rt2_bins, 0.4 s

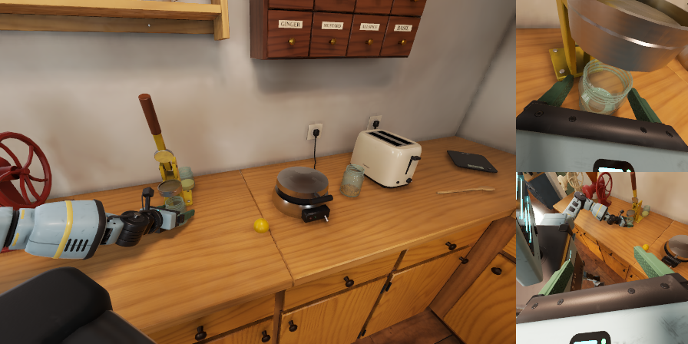R 313 -87 1482, -11 82 -56, 99 14 1, 110. L 499 561 954, 87 19 -45, 21 -98 0, 98. Camera 111 41 1454, 77 39 -51, 46 -89 0

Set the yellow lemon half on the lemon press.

0 128 128 128 128 128 128 0 94 120 139 128 128 128 27
